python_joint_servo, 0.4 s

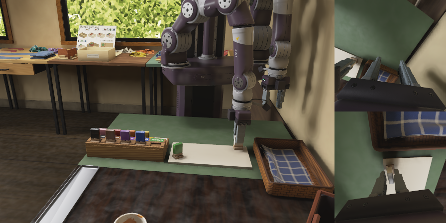R joints -31 42 25 105 0 8 132, 352 -13 55, 0 0 -100, 98 -20 0, 24. L joints -8 -1 48 123 0 10 5, 276 161 146, 0 0 -100, 5 100 0, 50. Torso joints 670. Base. Camera 1214 -479 525, -91 20 -36, 21 98 0
right.servo_j([-0.540, 0.728, 0.431, 1.838, 0.007, 0.139, 2.308])
right.gripper.move(0.024)
left.servo_j([-0.132, -0.015, 0.846, 2.143, -0.008, 0.170, 0.090])
left.gripper.move(0.050)
torso.move(0.670)
base.move(0.000, 0.000, 0.000)

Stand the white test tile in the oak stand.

right.servo_j([-0.541, 0.728, 0.429, 1.836, 0.007, 0.143, 2.309])
right.gripper.move(0.016)
